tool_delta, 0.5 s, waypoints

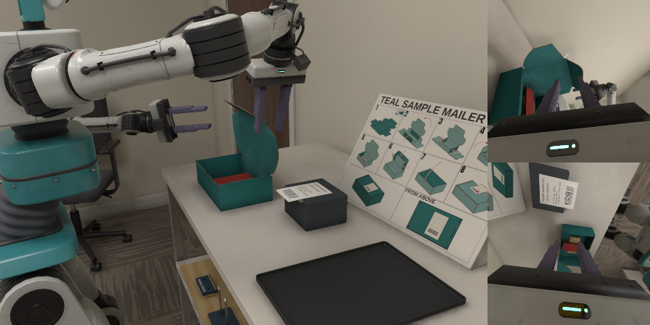R 48 238 948, -13 95 28, -93 -3 -36, 44. L -132 261 1189, 95 -10 -30, -13 -99 -8, 44. Base. Camera 462, -2 33 95, 100 5 0

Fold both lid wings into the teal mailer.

R500500500 L546528497561509467500
